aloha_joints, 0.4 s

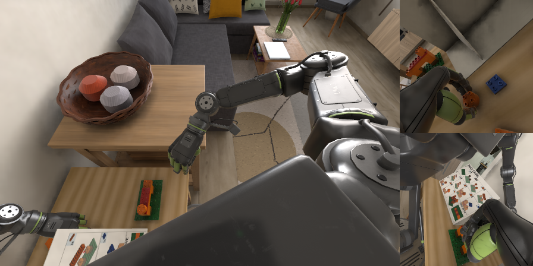R joints 75 50 -103 117 129 -49 -79, 255 -61 927, -21 26 -94, -48 82 33, 0, tips 21 44 80, 17 48 125, 6 43 74, -10 40 67, -22 39 60. L joints 32 64 -70 78 109 -71 -126, 284 377 721, -1 0 -100, 54 84 0, 28, tips 15 -22 125, 24 -67 126, 6 -65 126, -10 -40 66, -22 -39 60. Torso joints 469. Base. Head -26 58. Camera 84 -29 1424, 48 -23 -85, -44 -90 0
[0.551, 1.121, -1.217, 1.356, 1.908, -1.234, -2.195, 0.29, 0.015, -0.022, 0.125, 0.024, -0.067, 0.126, 0.006, -0.065, 0.126, -0.010, -0.040, 0.066, -0.022, -0.039, 0.060, 1.313, 0.867, -1.795, 2.051, 2.246, -0.855, -1.382, 0.00, 0.021, 0.044, 0.080, 0.017, 0.048, 0.125, 0.006, 0.043, 0.074, -0.010, 0.040, 0.067, -0.022, 0.039, 0.060, 0.469, 0.000, 0.000, 0.000, -0.452, 1.009]

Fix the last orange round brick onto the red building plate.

[0.566, 1.180, -1.197, 1.446, 1.913, -1.257, -2.146, 0.11, 0.016, -0.037, 0.122, 0.023, -0.061, 0.124, 0.006, -0.060, 0.123, -0.010, -0.040, 0.063, -0.021, -0.039, 0.057, 1.313, 0.867, -1.795, 2.051, 2.246, -0.855, -1.382, 0.00, 0.021, 0.044, 0.081, 0.017, 0.047, 0.125, 0.006, 0.043, 0.074, -0.010, 0.040, 0.066, -0.022, 0.039, 0.060, 0.469, 0.000, 0.000, -0.001, -0.452, 1.009]
